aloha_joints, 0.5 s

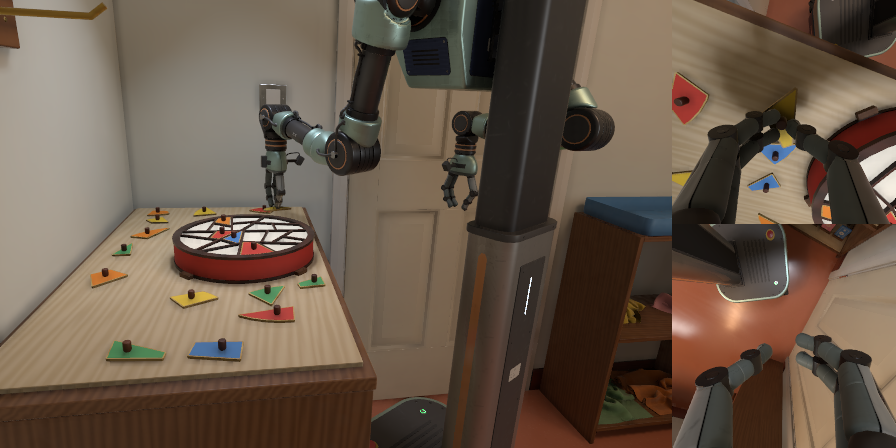R joints -46 -4 139 -2 -94 1, 181 -232 75, 0 0 -100, 100 -6 0, 25, tips 0 -22 146, 12 21 146, -12 21 146. L joints 12 -3 94 -3 -105 -15, 477 219 75, 0 0 -100, -97 25 0, 5, tips 0 10 145, 12 -12 147, -12 -12 146. Torso joints 854. Base. Camera -556 875 382, 73 -62 -29, -64 -77 3
[0.201, -0.054, 1.637, -0.054, -1.838, -0.256, 0.04, 0.000, 0.010, 0.145, 0.012, -0.012, 0.147, -0.012, -0.012, 0.146, -0.795, -0.062, 2.435, -0.043, -1.635, 0.009, 0.20, 0.000, -0.022, 0.146, 0.012, 0.021, 0.146, -0.012, 0.021, 0.146, 0.854, 0.000, 0.000, 0.000]

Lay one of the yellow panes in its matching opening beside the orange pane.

[0.005, 0.373, 1.934, 0.395, -1.908, 0.413, 0.00, 0.000, 0.007, 0.144, 0.012, -0.007, 0.145, -0.012, -0.011, 0.146, -0.795, -0.062, 2.435, -0.043, -1.635, 0.009, 0.20, 0.000, -0.022, 0.146, 0.012, 0.021, 0.147, -0.012, 0.021, 0.147, 0.854, 0.000, 0.000, 0.000]
